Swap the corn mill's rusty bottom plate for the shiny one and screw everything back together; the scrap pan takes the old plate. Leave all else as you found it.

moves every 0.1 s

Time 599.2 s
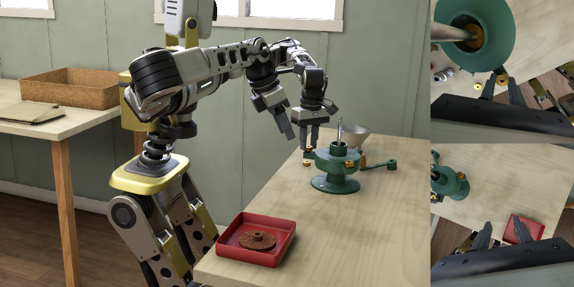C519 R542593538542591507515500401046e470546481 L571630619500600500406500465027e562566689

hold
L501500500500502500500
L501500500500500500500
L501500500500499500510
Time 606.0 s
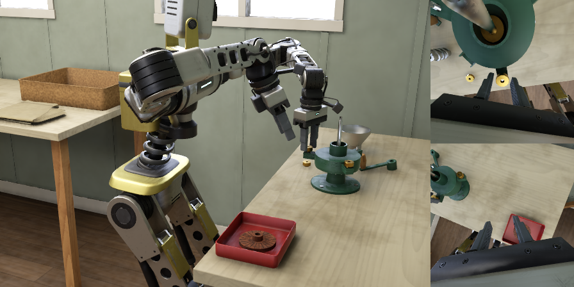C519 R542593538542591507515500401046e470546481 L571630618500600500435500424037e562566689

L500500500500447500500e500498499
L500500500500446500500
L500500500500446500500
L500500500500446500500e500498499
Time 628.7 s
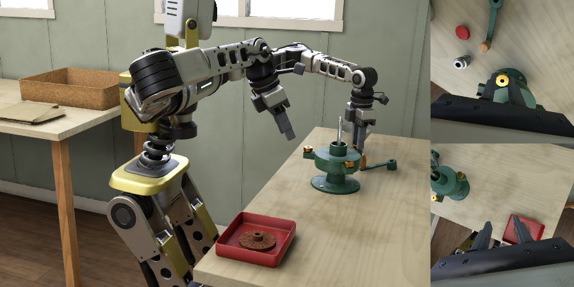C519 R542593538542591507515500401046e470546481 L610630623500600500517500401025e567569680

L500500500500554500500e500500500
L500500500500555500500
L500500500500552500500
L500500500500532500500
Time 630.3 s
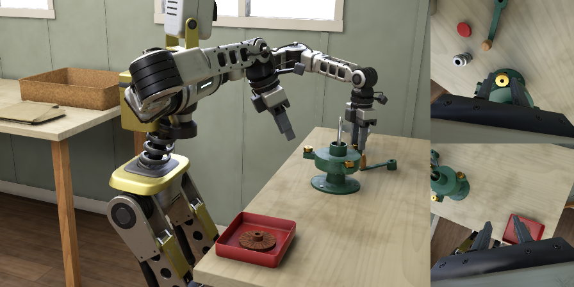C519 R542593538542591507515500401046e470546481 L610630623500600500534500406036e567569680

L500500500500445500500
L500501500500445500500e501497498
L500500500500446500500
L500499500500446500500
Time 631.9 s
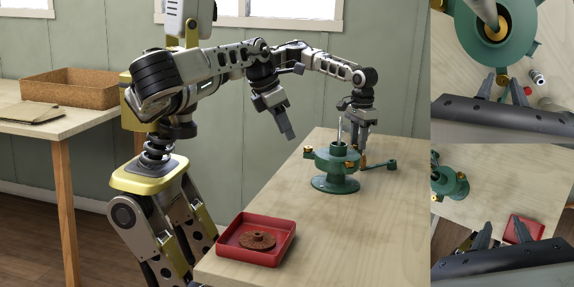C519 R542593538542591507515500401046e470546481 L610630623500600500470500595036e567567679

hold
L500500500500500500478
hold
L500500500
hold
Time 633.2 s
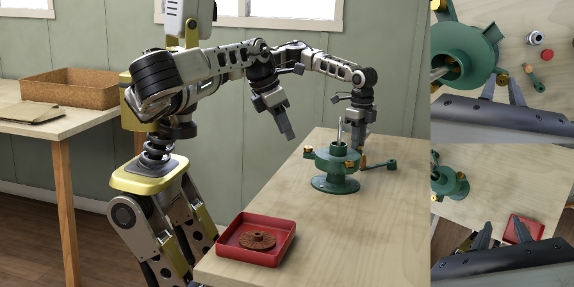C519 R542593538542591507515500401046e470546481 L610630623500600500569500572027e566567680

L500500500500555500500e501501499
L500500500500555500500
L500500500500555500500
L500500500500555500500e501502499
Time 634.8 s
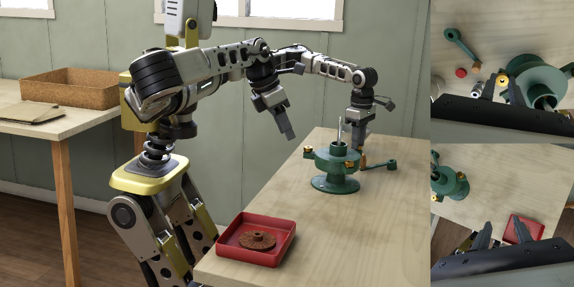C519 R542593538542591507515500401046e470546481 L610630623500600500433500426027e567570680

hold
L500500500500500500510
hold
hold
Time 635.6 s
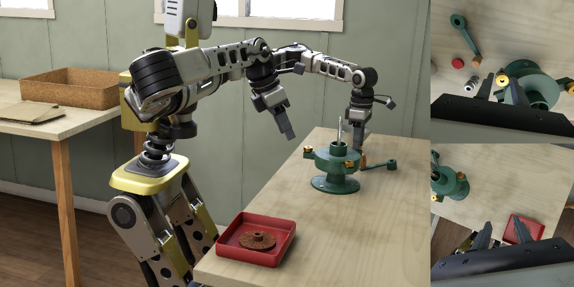C519 R542593538542591507515500401046e470546481 L610630623500600500461500408037e567569680

L500501500500447500500e501498498
L500501500500446500500
L500499500500446500500
L500500500500446500500
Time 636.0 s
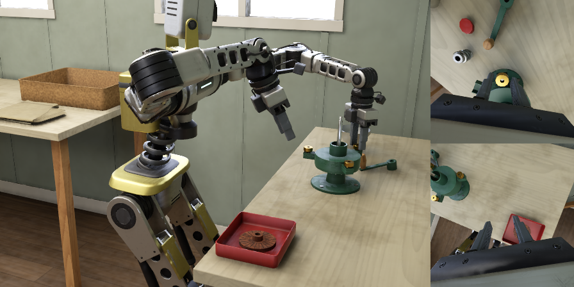C519 R542593538542591507515500401046e470546481 L610630623500600500542500409037e567569680

L500500500500446500500e501497498
L500500500500446500500
L500499500500447500500
L500500500500447500500e501498498
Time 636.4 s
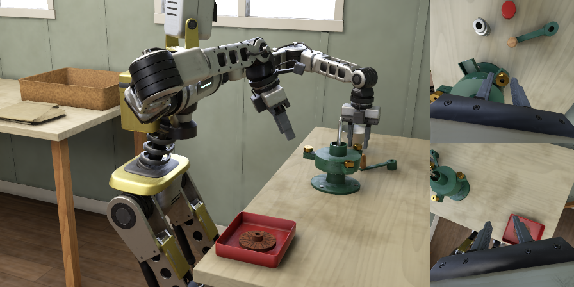C519 R542593538542591507515500401046e470546481 L610630623500600500591500459037e567569680

L500500500500446500500
L500500500500446500500
L500501501500446500500e500498500
L500500500500446500500
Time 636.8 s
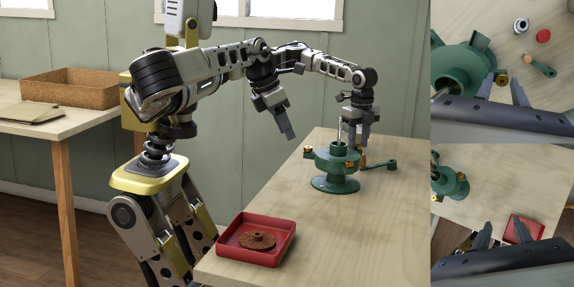C519 R542593538542591507515500401046e470546481 L610630623500600500588500548037e566568680

L500500500500446500500
L500500500500447500500e500497499
L500500500500447500500
L500499500500446500500
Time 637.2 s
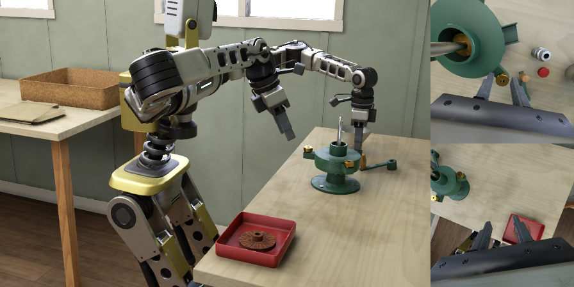C519 R542593538542591507515500401046e470546481 L610630623500600500525500597037e567567679

L500500500500446500500e499498501
L500501500500446500500
L500500500500446500500
L500500500500446500500e499495500
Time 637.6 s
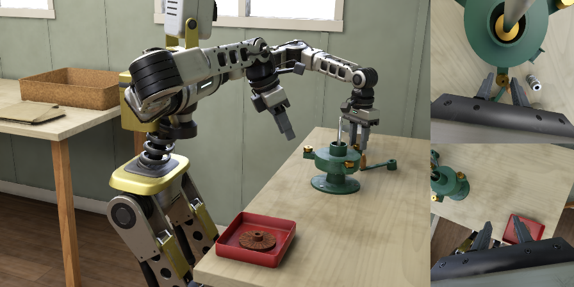C519 R542593538542591507515500401046e470546481 L610630623500600500445499584037e567567679

L500500500500446500500
L500499500500447499500
L500500500500447499500
L500500500500446500500e500497499
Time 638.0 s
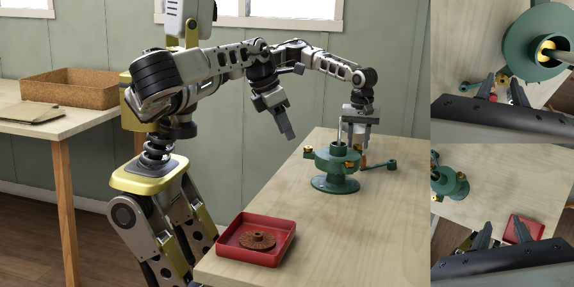C519 R542593538542591507515500401046e470546481 L610630623500600500401500517037e566565679

L500500500500446500500
L500500500500459500500
L500501500500481500500
L500500500500495500500
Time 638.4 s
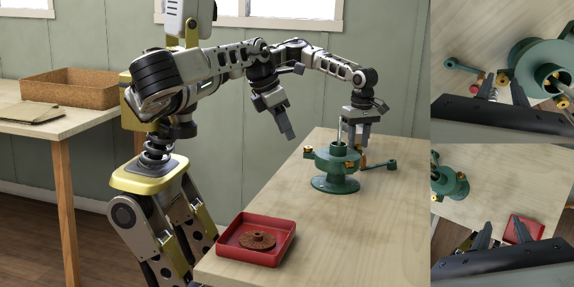C519 R542593538542591507515500401046e470546481 L610630623500600501405500469037e567565679

hold
L500500500500500500477
L500500500
hold
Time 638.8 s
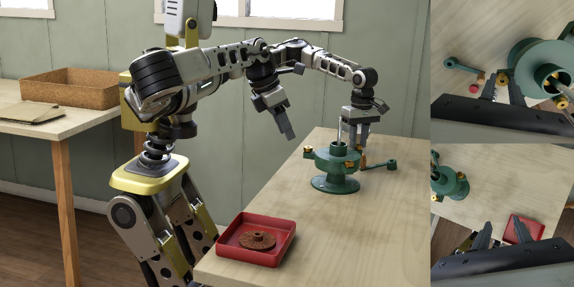C519 R542593538542591507515500401046e470546481 L610630623500600501405500469027e567565679

hold
L500500500500512500500
L500500500500533500500e500500500
L500500500500546500500
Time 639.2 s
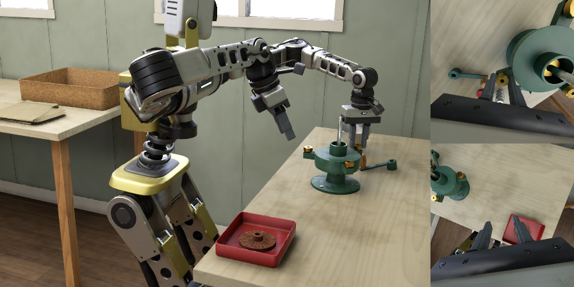C519 R542593538542591507515500401046e470546481 L610630623500600501400500501027e567565679

L500500500500550500500
L500500500500551500500e499501502
L500500500500551500500
L500500500500551500500
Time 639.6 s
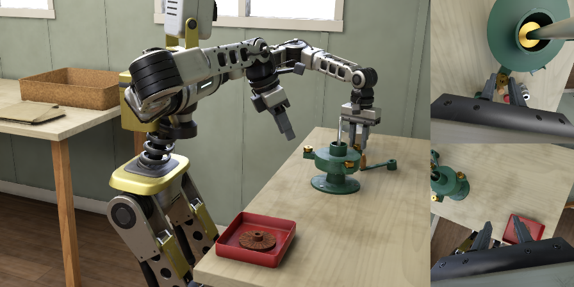C519 R542593538542591507515500401046e470546481 L610630623500600501423500564027e566566679

L500500500500551500500e501501499
L500500500500551501500
L500500500500551501500
L500500500500551500500e500500500
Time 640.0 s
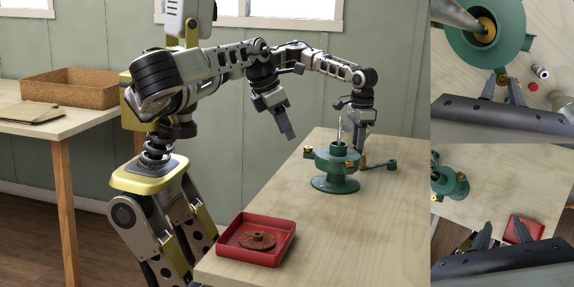C519 R542593538542591507515500401046e470546481 L610630623500600500500500600027e567567679

L500500500500550500500
L500500500500550500500
L500500500500551500500
L500500500500551500500e500500500
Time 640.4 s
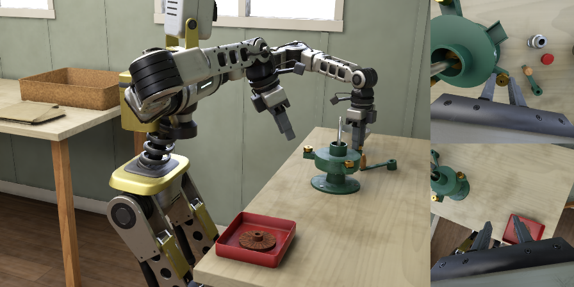C519 R542593538542591507515500401046e470546481 L610630623500600500570500572027e567568680

L500500500500551500500
L500500500500551500500
L500500500500551500500
L500500500500551500500e500500500
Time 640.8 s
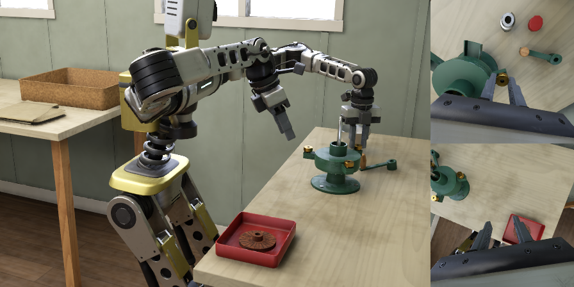C519 R542593538542591507515500401046e470546481 L610630623500600500600500502027e567569680

L500500500500551500500
L500500500500551500500
L500500500500551500500e500501500
L500500500500551500500
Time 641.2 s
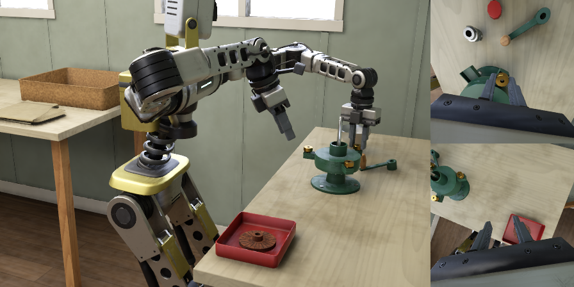C519 R542593538542591507515500401046e470546481 L610630623500600500572500431027e567569680

L500500500500551500500
L500500500500551500500e500500500
L500500500500551500500
L500500500500540500500
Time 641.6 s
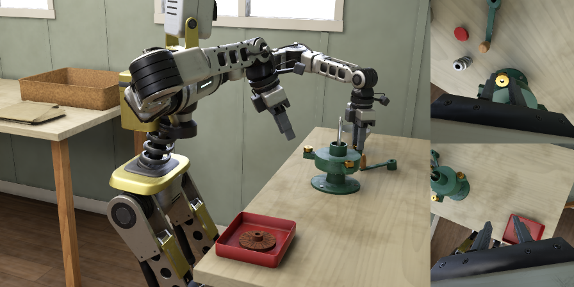C519 R542593538542591507515500401046e470546481 L610630623500600500507500400028e567569680

L500500500500520500500
hold
hold
L500500500500514500500
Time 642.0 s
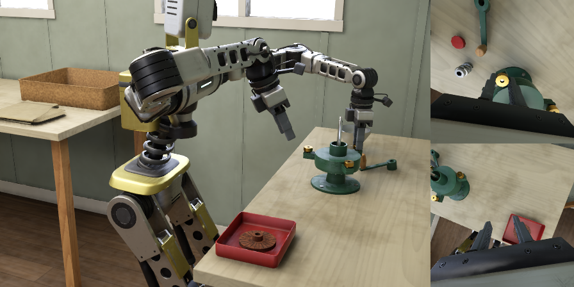C519 R542593538542591507515500401046e470546481 L610630623500600500494500400027e567570680

L500500500500525500500e499498501
L500500500500518500500
hold
hold
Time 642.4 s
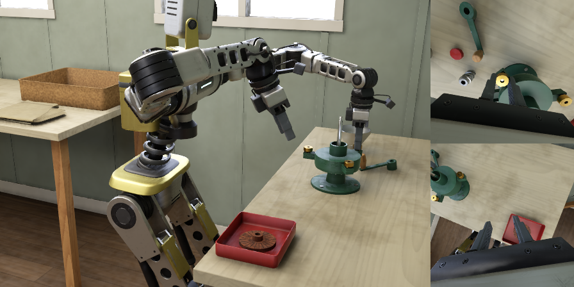C519 R542593538542591507515500401046e470546481 L610630623500600500473500404025e567569680

L500500500500514500500
L500500500500525500500
L500500500500519500500
hold
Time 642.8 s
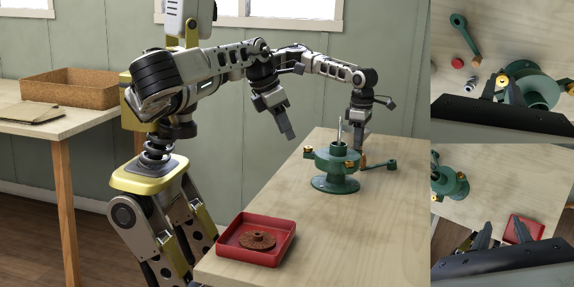C519 R542593538542591507515500401046e470546481 L610630623500600500453500412026e567570680

L500500500500504500500
hold
hold
L500500500500502500517
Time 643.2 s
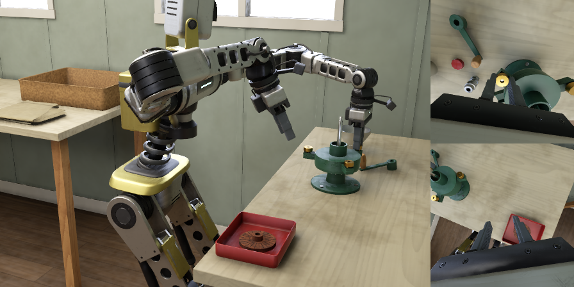C519 R542593538542591507515500401046e470546481 L610630623500600500452500412027e567570680

hold
hold
hold
hold
hold
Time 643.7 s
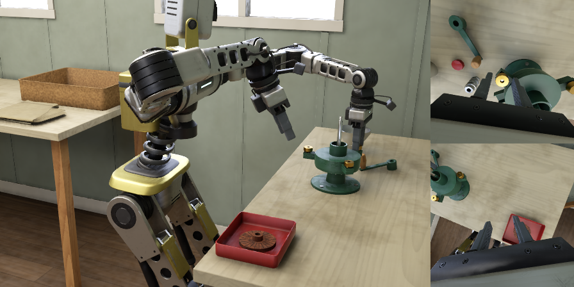C519 R542593538542591507515500401046e470546481 L610630623500600500450500413043e567570680

L500494500
L499487502500498500500
L498484508500493500500
L496485517500486500506
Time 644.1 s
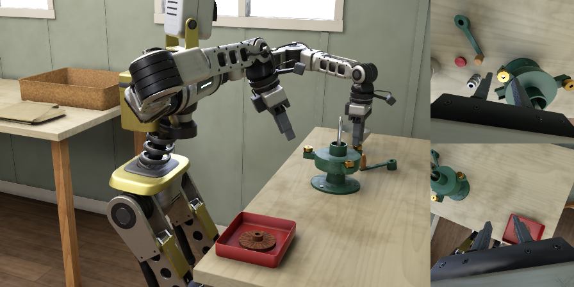C519 R542593538542591507515500401046e470546481 L610626624500600500455500411043e566568681

L493489530500474500500e487494526
L490495540500464500500e482496533
L489502544500460500500e479502535
L489509543500461500500e478504532
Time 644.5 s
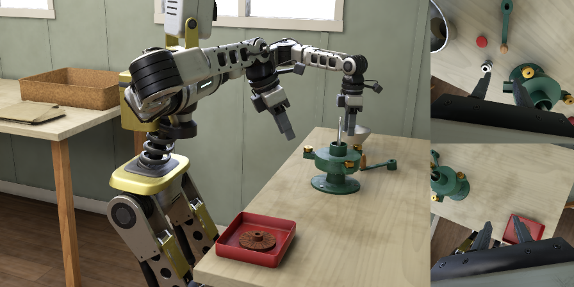C519 R542593538542591507515500401046e470546481 L606623640500600500502500400049e558567695

L492517532500471500500e483507523
L495523519500484501500
L498521509501493501500
L500515502
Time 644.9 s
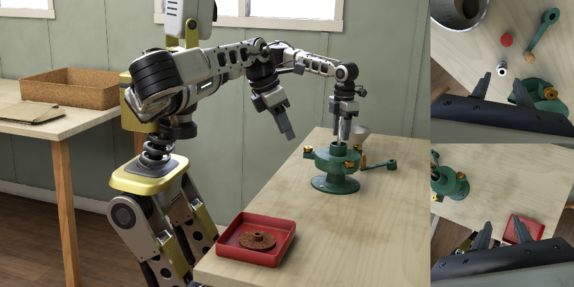C519 R542593538542591507515500401046e470546481 L603632650500600500532500405049e553571702

L500507500
L500502500
hold
hold
hold
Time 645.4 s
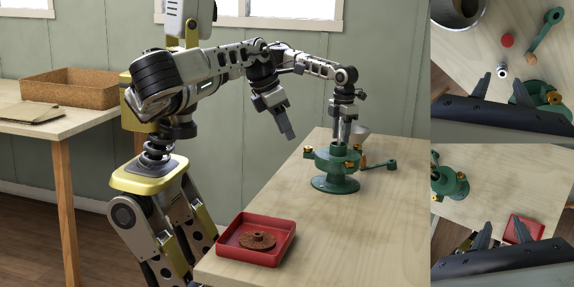C519 R542593538542591507515500401046e470546481 L603634650500600500532501405049e554571701

L500509500
L500518500
L500527500
L500530500
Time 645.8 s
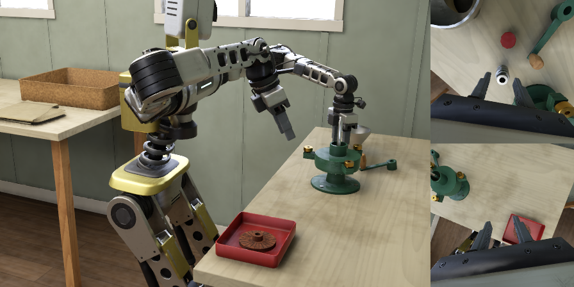C519 R542593538542591507515500401046e470546481 L603643650499600501532501405049e554573701

L500524500
L500515500
L500507500
hold
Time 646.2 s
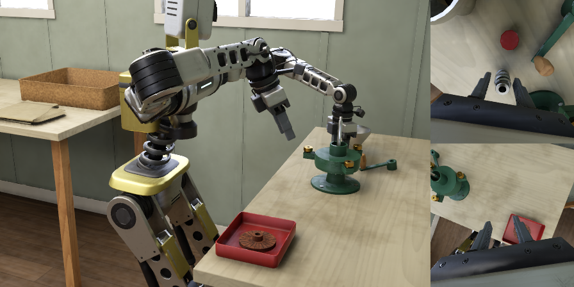C519 R542593538542591507515500401046e470546481 L603649650500600500532501405049e555576700

hold
L500499500499500500471
hold
L500500500
hold
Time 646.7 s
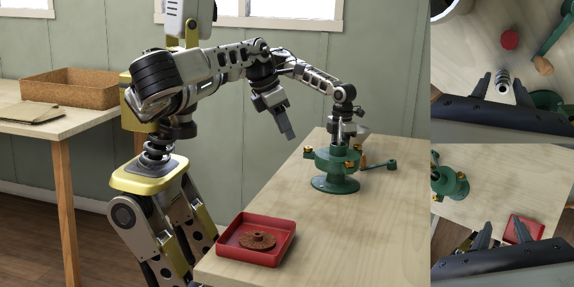C519 R542593538542591507515500401046e470546481 L603648650500600500532500405049e555576700

hold
hold
hold
hold
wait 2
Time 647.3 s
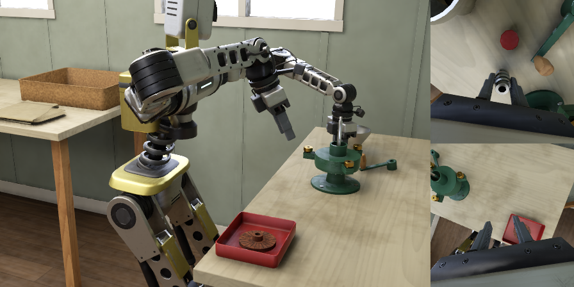C519 R542593538542591507515500401046e470546481 L603648650500600500532500405032e555576700

L500491500
L499481499
L496466497e496488504
L491454494500498500500e496485504
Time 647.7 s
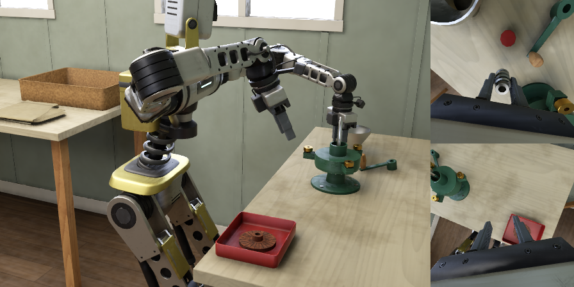C519 R542593538542591507515500401046e470546481 L602637649500600500532500405032e554573701

L486450489500497500500e497484502
L482452484500496500500
L481454479501496500500
L481455475500496500500
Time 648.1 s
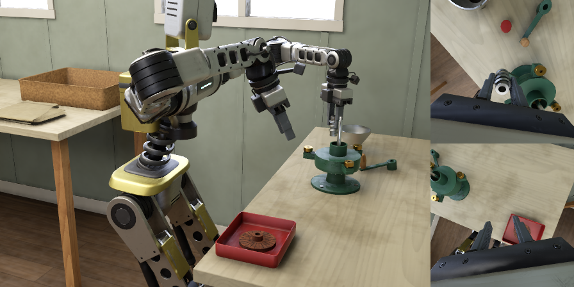C519 R542593538542591507515500401046e470546481 L594616642500600500538500407032e553567701

L483457471500496501500
L486458468500496501500
L490460465500495500500
L494463463500495500500e514477470
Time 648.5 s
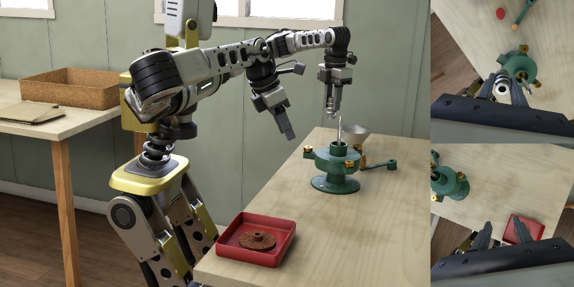C519 R542593538542591507515500401046e470546481 L589600629500600500544500410032e558559693

L499467461500497500500e514477465
L504473461499497500500e512481464
L507484467
L508495475
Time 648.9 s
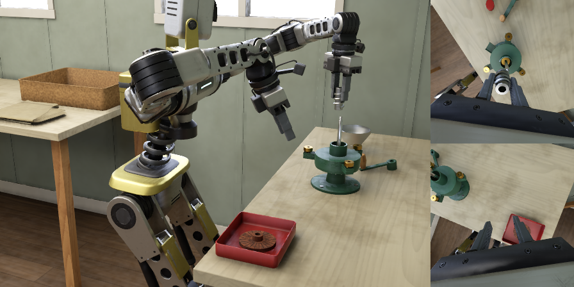C519 R542593538542591507515500401046e470546481 L590589613500600500548500412032e564551678

L505504486
L502508495500500500500
L500506500
hold
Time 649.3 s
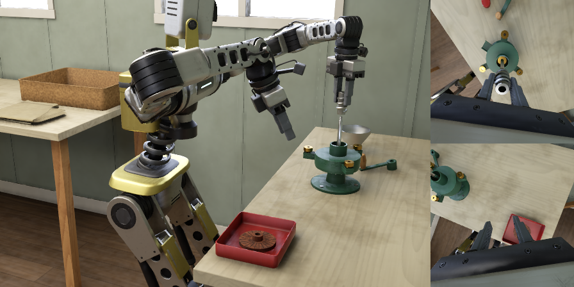C519 R542593538542591507515500401046e470546481 L591591609499600500548500412032e565552674

hold
hold
L501501500
L501503500
L501508500
